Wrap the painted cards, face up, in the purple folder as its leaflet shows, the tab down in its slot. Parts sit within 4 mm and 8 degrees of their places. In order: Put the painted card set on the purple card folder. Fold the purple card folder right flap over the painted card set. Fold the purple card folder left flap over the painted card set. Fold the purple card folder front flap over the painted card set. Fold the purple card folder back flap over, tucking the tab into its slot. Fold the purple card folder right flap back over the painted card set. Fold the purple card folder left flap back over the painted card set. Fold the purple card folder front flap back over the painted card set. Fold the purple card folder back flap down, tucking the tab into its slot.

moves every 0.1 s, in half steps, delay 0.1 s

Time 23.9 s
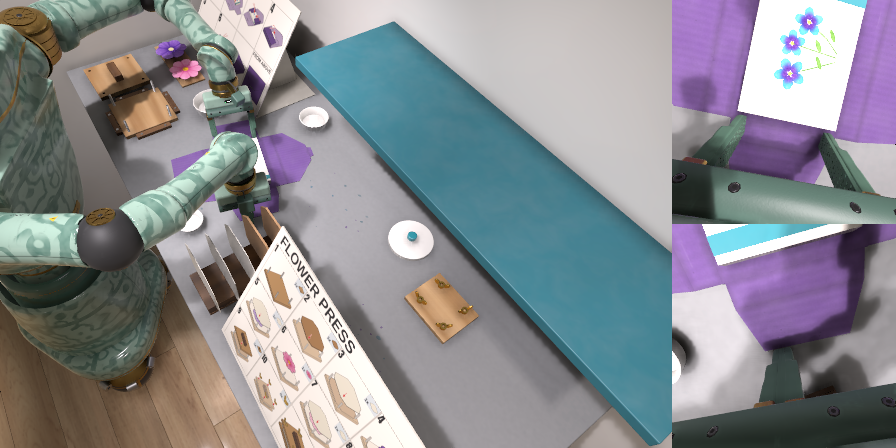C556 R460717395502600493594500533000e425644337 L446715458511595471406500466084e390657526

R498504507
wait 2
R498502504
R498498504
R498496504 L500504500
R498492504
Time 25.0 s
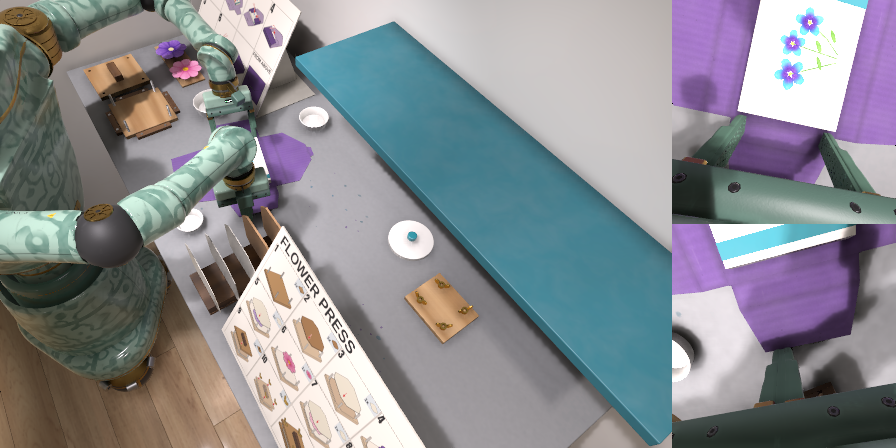C556 R460713396502600493594500533000e425642338 L446715458511595471406500466084e390657526

R494474518499500498500
R491474525493500498500
R487482535489500496500
R485490539486500495500
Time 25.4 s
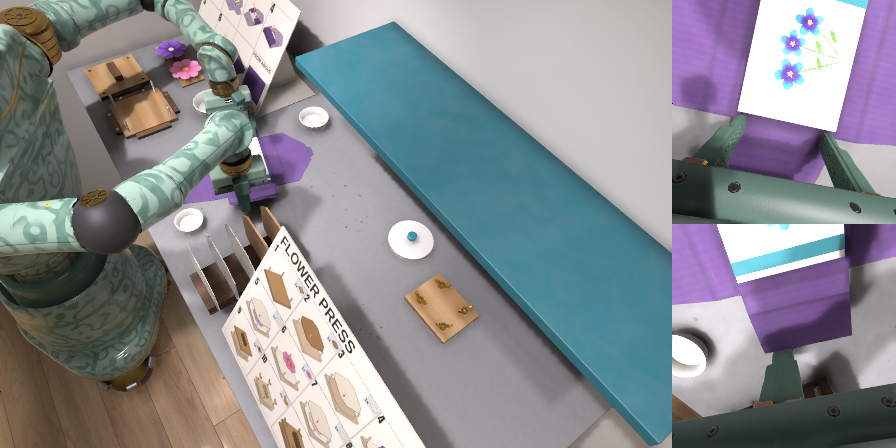C556 R459708400504599489594500533000e424638342 L446715458511595471406500466084e390657526

R487508533490500497500
R491526525500500500500
R497540512516500505500
R500542503527500509500
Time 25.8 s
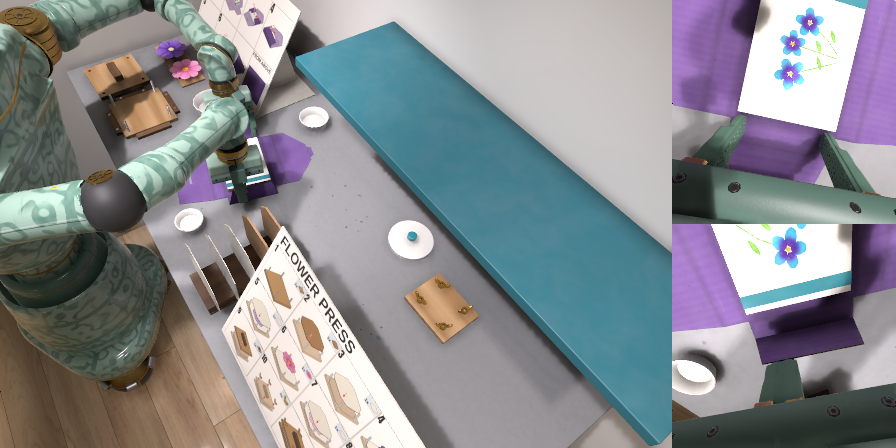C556 R456711407505599486594500533000e424639351 L446715458511595471406500466084e390657526

R500532497521500507500
R500508500
L499504498500500500500
hold
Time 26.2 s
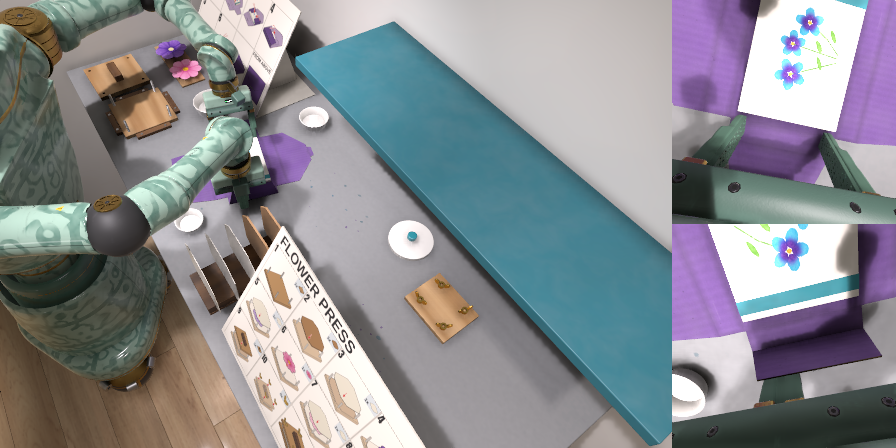C556 R456716406501600498594500533000e425645344 L446715458511595471406500466084e390657526

hold
hold
hold
R500502500515500506500 L499506498
R498502501529500511500
